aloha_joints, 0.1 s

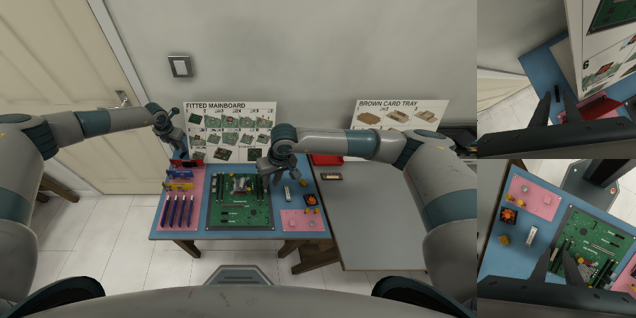R joints 68 35 -88 121 -111 90 69, 478 -126 112, 1 0 -100, -29 96 0, 32. L joints 78 41 -102 80 -102 57 -156, 717 294 56, 20 -7 -98, -35 -94 0, 29. Torso joints 804. Base. Head 0 52. Camera 132 1 722, 61 0 -79, 0 -100 0
[1.354, 0.711, -1.783, 1.398, -1.778, 0.999, -2.725, 0.23, 1.194, 0.617, -1.539, 2.113, -1.945, 1.565, 1.202, 0.25, 0.804, 0.000, 0.000, 0.000, -0.001, 0.906]

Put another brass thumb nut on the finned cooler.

[1.354, 0.710, -1.783, 1.398, -1.779, 0.998, -2.725, 0.23, 1.223, 0.772, -1.628, 2.215, -1.955, 1.479, 0.689, 0.25, 0.805, 0.000, 0.000, 0.000, -0.001, 0.905]
